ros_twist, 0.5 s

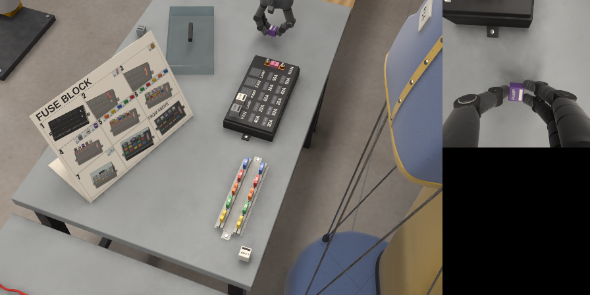R 418 -633 54, 0 -1 -100, 96 -28 0, 23, tips 0 -23 176, 15 22 178, -15 22 178. Base. Camera 462 737 1251, 6 -58 -81, -99 -10 0

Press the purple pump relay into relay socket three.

twist: {linear: {x: 0.043, y: 0.067, z: 0.073}, angular: {x: 0.01, y: 0.01, z: 0.80}}
gripper: {position: 0.008}
thumb: {thumb_x: 0.000, thumb_y: 0.000, thumb_z: 0.000}
index: {index_x: 0.000, index_y: 0.002, index_z: 0.000}
middle: {middle_x: 0.000, middle_y: 0.000, middle_z: 0.000}
cmd_vel: {linear: {x: 0.000, y: 0.000}, angular: {z: 0.002}}
